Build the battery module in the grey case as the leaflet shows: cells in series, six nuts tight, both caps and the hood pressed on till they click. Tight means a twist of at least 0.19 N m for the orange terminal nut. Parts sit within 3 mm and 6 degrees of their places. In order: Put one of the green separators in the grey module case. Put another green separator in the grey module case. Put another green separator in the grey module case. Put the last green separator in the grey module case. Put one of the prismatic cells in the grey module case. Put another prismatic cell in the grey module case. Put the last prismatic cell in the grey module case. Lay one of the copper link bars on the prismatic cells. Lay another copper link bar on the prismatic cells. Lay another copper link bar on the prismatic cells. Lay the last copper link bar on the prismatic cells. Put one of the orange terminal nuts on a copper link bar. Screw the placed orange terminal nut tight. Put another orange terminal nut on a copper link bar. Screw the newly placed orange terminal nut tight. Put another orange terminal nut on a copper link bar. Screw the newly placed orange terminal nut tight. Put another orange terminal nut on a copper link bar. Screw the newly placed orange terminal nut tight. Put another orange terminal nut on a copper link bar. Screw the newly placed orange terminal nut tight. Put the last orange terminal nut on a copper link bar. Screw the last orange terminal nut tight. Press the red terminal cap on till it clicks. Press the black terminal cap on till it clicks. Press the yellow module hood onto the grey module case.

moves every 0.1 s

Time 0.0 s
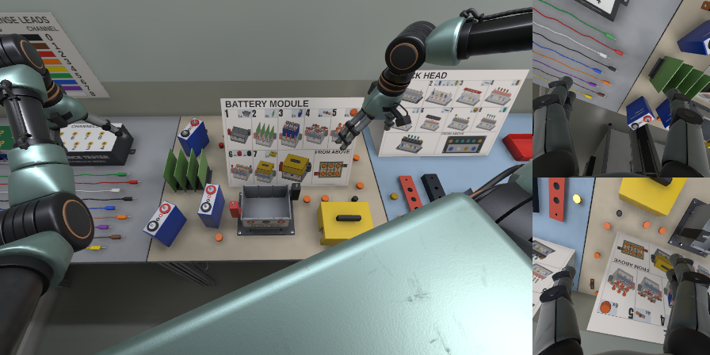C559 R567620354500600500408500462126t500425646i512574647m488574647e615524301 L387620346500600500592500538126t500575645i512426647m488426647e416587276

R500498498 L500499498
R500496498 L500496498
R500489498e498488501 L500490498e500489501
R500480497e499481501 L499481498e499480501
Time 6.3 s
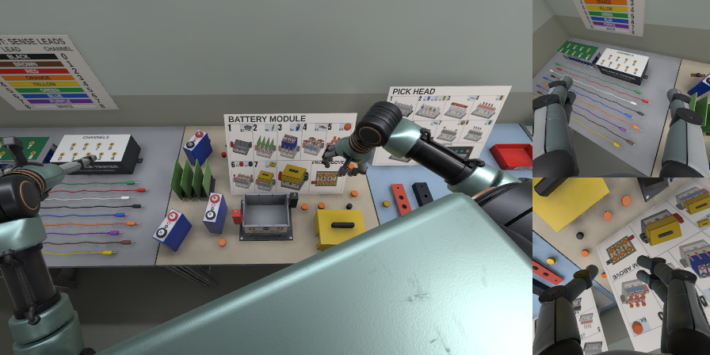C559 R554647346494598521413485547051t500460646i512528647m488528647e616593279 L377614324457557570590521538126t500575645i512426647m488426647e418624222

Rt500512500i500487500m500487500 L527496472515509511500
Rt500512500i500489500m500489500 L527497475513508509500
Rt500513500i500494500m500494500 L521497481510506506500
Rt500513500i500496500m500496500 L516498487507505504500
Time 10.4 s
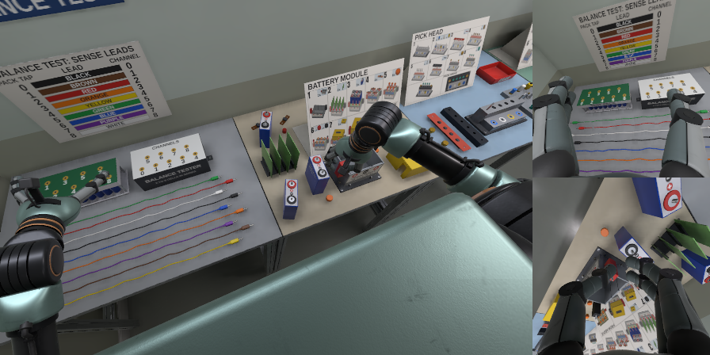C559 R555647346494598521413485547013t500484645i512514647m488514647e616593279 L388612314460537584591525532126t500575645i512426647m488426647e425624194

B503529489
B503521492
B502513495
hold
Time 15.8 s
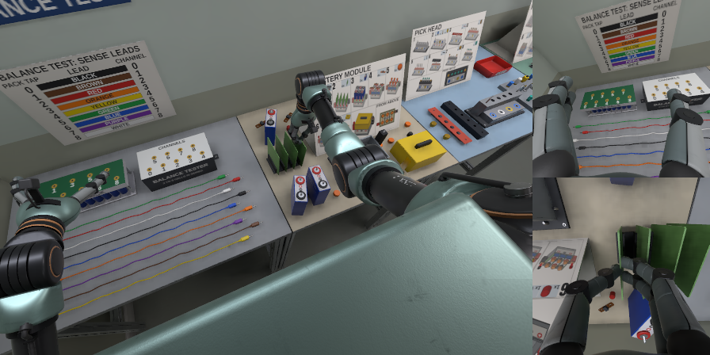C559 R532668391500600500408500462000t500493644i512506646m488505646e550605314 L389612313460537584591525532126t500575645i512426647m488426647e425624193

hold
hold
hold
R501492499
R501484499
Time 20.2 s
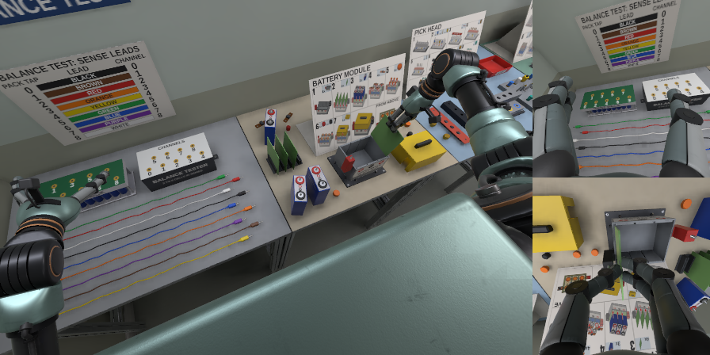C559 R608647385486599507408490461000t500493644i512506646m488506646e607586301 L388612313460537584591525532126t500575645i512426647m488426647e424624193

R503499498
R502499496
R501501497499500499500
R500503499498500499500
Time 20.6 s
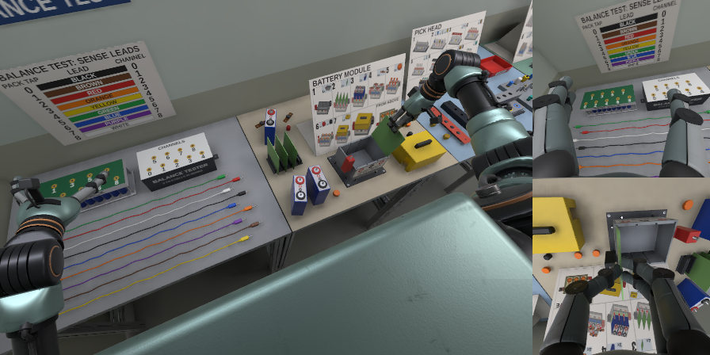C559 R609647385487599507408490461000t500493644i512506646m488506646e607586301 L388612313460537584591525532126t500575645i512426647m488426647e424624193

R498505502496500498500
R495504504495500498500
R494503505495500497500
R496501503495500497500
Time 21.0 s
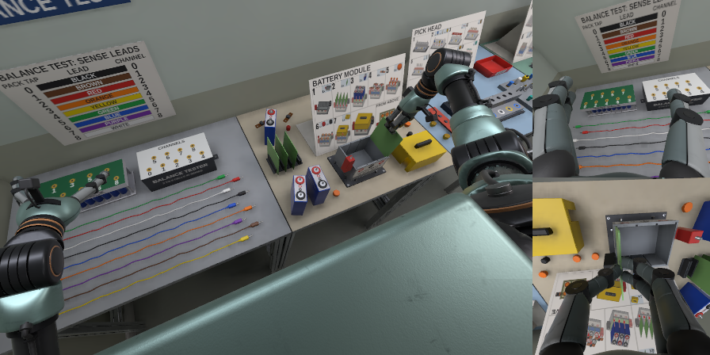C559 R608649386489599500408490462000t500493644i512506646m488506646e600588307 L388612313460537584591525532126t500575645i512426647m488426647e424624193

R497500501
hold
hold
hold
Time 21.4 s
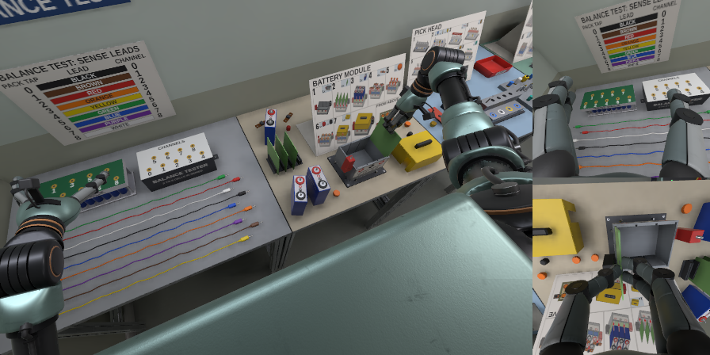C559 R607650387490599497408490462000t500493644i512506646m488506646e597588310 L388612313460537584591525532126t500575645i512426647m488426647e424624193

hold
hold
R498498499
hold
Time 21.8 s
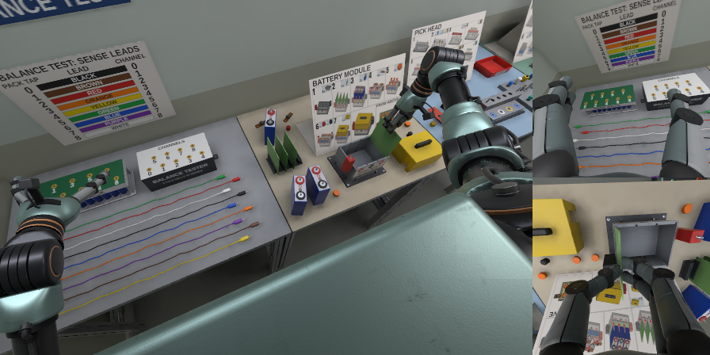C559 R607650387490599497408490462000t500493644i512506646m488506646e597588310 L388612313460537584591525532126t500575645i512426647m488426647e424624193

R498498498
hold
Rt500527482i500475486m500475486
hold
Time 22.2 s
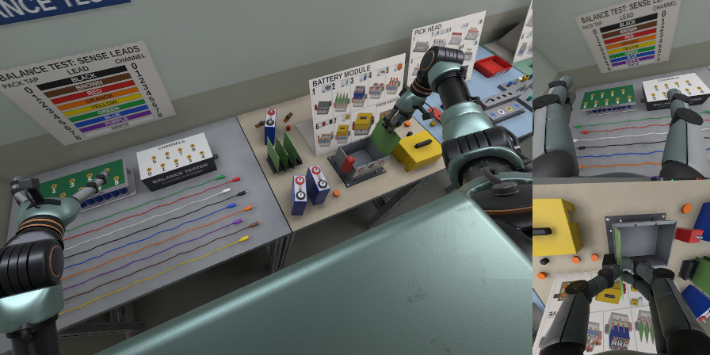C559 R607650387490599497408490462000t500493644i512506646m488506646e597588310 L388612313460537584591525532126t500575645i512426647m488426647e424624193

R499502499
R499507498
R499514498
R500520498
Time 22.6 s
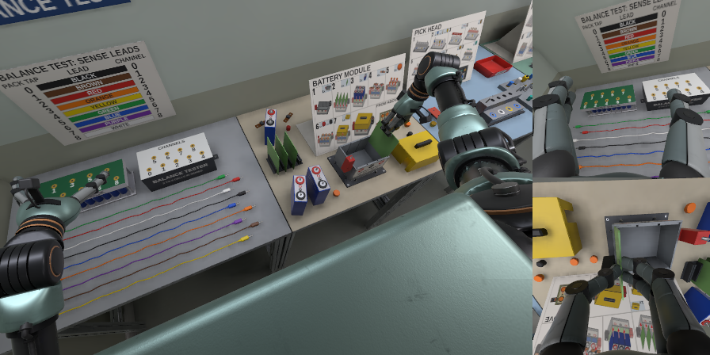C559 R607654387490599497408490462000t500493644i512506646m488506646e596589310 L388612313460537584591525532126t500575645i512426647m488426647e424624193

R500523499
R499524498
R499520498
R500513498
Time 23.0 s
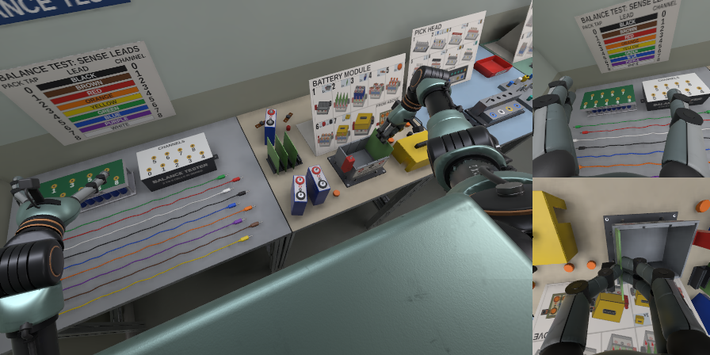C559 R607664387490599497408490462000t500493644i512506646m488506646e592590312 L388612313460537584591525532126t500575645i512426647m488426647e424624193

R499508499
R499504499
R499502498
R500501498
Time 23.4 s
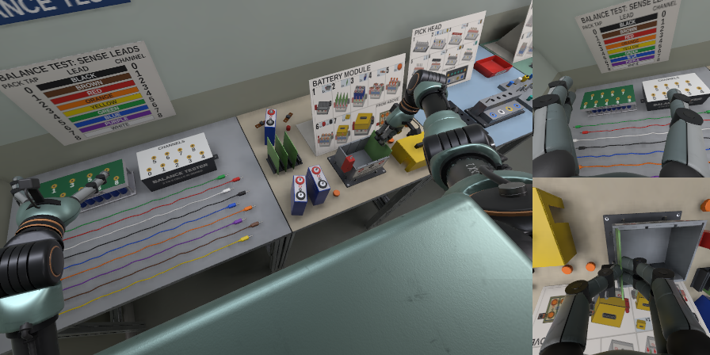C559 R607667387490599497408490462000t500493644i512506646m488506646e590590314 L388612313460537584591525532126t500575645i512426647m488426647e424624193

hold
hold
R499499498
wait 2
R498499499t500515493i500487494m500487494
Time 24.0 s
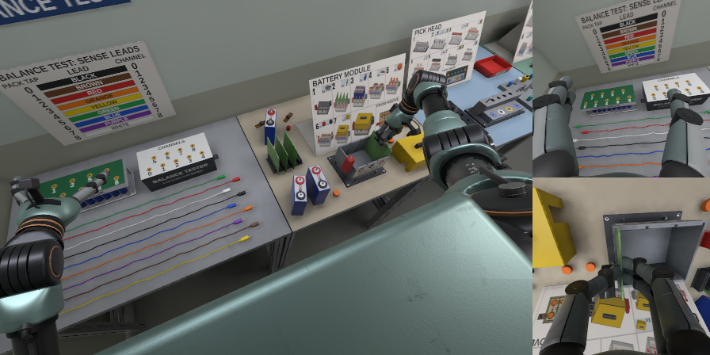C559 R607667387490599497408490462000t500493644i512506646m488506646e590590314 L388612313460537584591525532126t500575645i512426647m488426647e424624193

R498498499t500499500i500499500m500499500
Rt500499500i500501500m500501500
R498497498t500498500i500503500m500503500
R498492498t500498499i500504499m500504499
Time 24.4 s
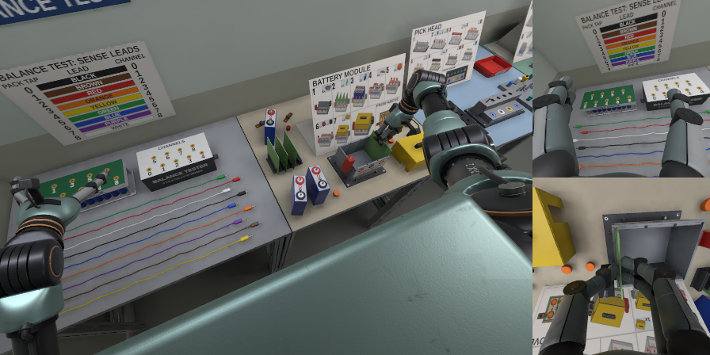C559 R606666387490600497408490462002t500489645i512508646m488508647e590590314 L388612313460537584591525532126t500575645i512426647m488426647e424624193

R499485498t500495500i500507500m500507500
R500476499t500495500
R497471498
R484475498t500499500
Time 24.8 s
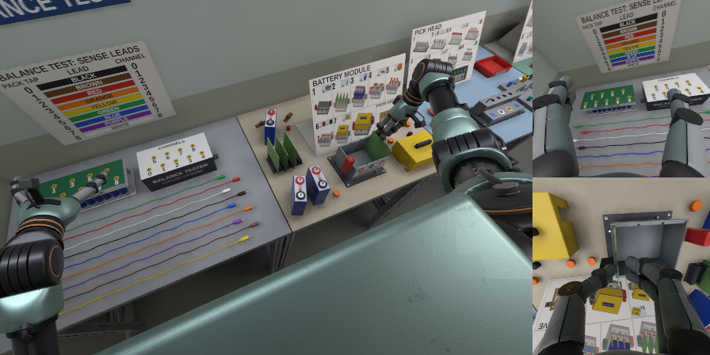C559 R605657387491600498408490462013t500484645i512514647m488514647e594590311 L388612313460537584591525532126t500575645i512426647m488426647e424624193

R469482498500500499500
R454489499
R446495499500500498500
R441498499501500498500
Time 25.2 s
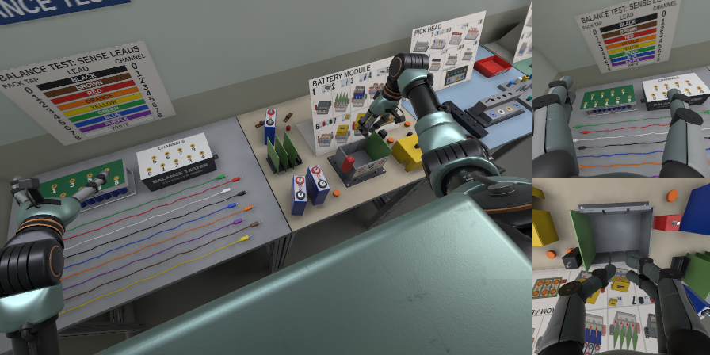C559 R586654387493600498408493462013t500485645i512514647m488514647e591595309 L388612313460537584591525532126t500575645i512426647m488426647e424624193

R441500498
R440501498500500499500
R440501498500500498500
R440501499501499498500
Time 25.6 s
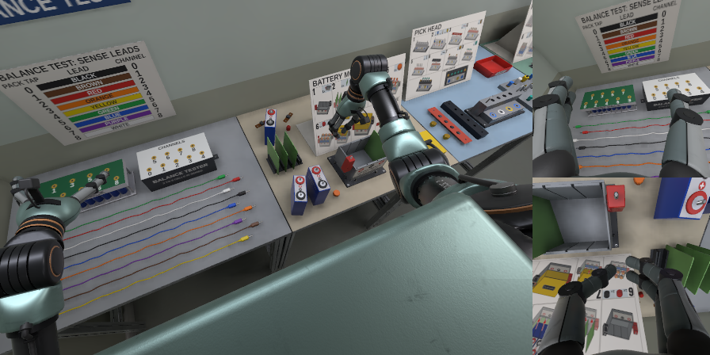C559 R561654387496600499408495462013t500485645i512514647m488514647e578603309 L388612313460537584591525532126t500575645i512426647m488426647e424624193

R441502499501499498500
R441503498501500498500
R441503498500500498500
R448502498500500498500
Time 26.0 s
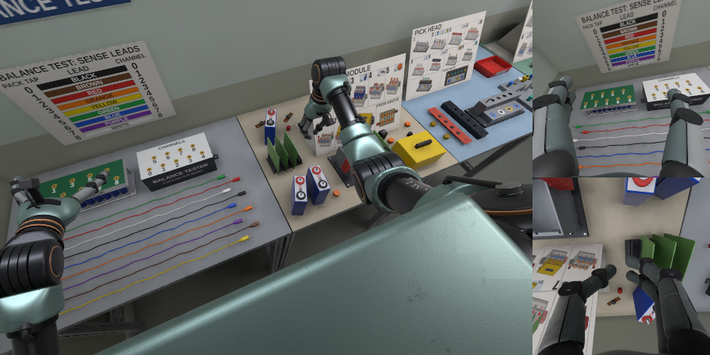C559 R537656387499600499408498461013t500485645i512514647m488514647e560607310 L389612313460537584591525532126t500575645i512426647m488426647e425624193

R454501499
R466501499501500499500
R477500499
R489500499
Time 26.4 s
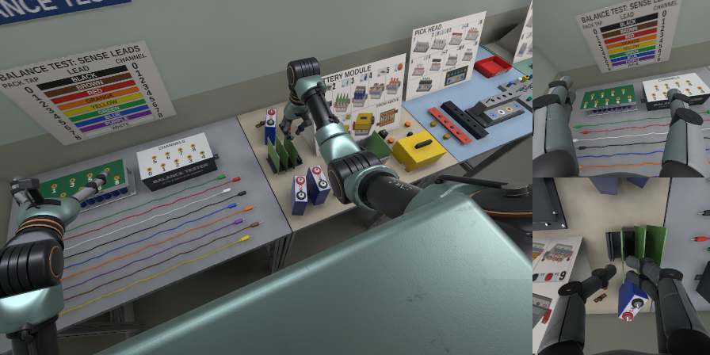C559 R524656387500600500408500461013t500485645i512514647m488514647e548607311 L389612313460537584591525532126t500575645i512426647m488426647e425624193

hold
hold
hold
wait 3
R502499498
